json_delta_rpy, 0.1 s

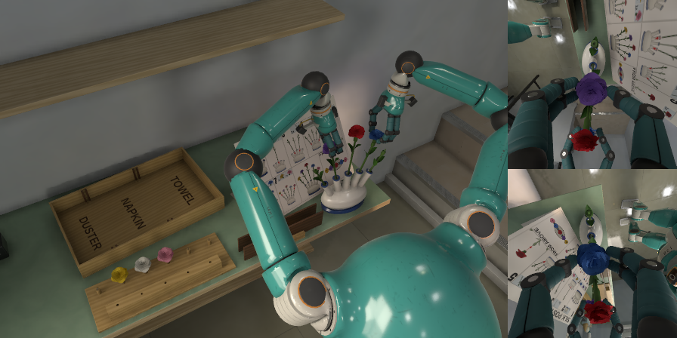R 485 -240 282, -1 23 -97, -100 6 2, 40, tips 0 -29 145, 12 28 146, -12 29 146. L 497 -79 282, -5 -28 -96, 100 -6 -3, 40, tips 0 29 145, 12 -28 146, -12 -28 146. Base. Camera -327 519 1159, 66 -28 -70, -40 -92 -1

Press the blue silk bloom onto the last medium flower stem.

{"right": {"grip": 0.20}, "left": {"grip": 0.20}}
